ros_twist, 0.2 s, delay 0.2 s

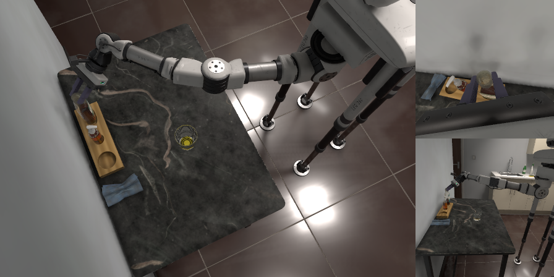R 972 -383 934, 79 17 -59, 20 -98 -1, 31. Base. Camera 926 329 2102, -20 -27 -94, -84 55 2

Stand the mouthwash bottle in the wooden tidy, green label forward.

twist: {linear: {x: 0.001, y: 0.000, z: -0.028}, angular: {x: 0.00, y: 0.00, z: 0.00}}
gripper: {position: 0.000}
cmd_vel: {linear: {x: 0.000, y: 0.000}, angular: {z: 0.00}}
